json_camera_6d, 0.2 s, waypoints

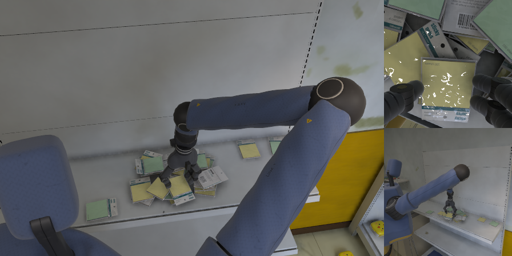R -49 199 1290, -12 71 70, 89 -24 39, 63, tips 0 -44 177, 15 41 178, -15 42 178. Base. Camera 1082, -1 -74 -67
{"arm": {"position": [-0.049, 0.199, 1.290], "rotation": [-0.444, -0.667, 0.598, 0.888, -0.238, 0.394], "gripper": 0.063, "thumb": [0.000, -0.044, 0.177], "index": [0.015, 0.041, 0.178], "middle": [-0.015, 0.042, 0.178]}, "base": [0.000, 0.000, 0.000]}

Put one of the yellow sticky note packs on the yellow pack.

{"arm": {"position": [-0.050, 0.204, 1.296], "rotation": [-0.443, -0.670, 0.596, 0.888, -0.237, 0.394], "gripper": 0.063, "thumb": [0.000, -0.044, 0.177], "index": [0.015, 0.041, 0.178], "middle": [-0.015, 0.041, 0.178]}, "base": [0.000, 0.000, 0.000]}
